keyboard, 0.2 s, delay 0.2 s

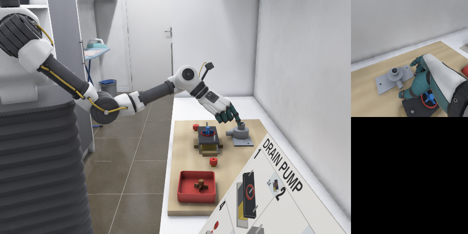R 184 395 1076, 39 86 32, 64 -1 -77, 58, tips 15 -3 124, 15 96 126, 6 44 74, -10 40 66, -21 40 59. Base. Camera 1390, -1 33 94, 100 3 0

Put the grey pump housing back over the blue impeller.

> d15 f2 w6 e2 x1
